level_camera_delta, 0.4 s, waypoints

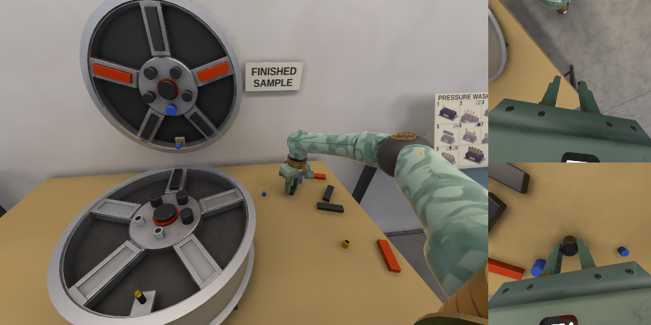R 189 503 558, 0 100 0, -88 0 -48, 29. L -504 260 -77, 0 100 -1, -67 0 -74, 35. Base. Head -32 34. Camera 528, 0 56 83, 100 0 0

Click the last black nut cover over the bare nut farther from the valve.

R476437485500490500472 L500500500 B500500500
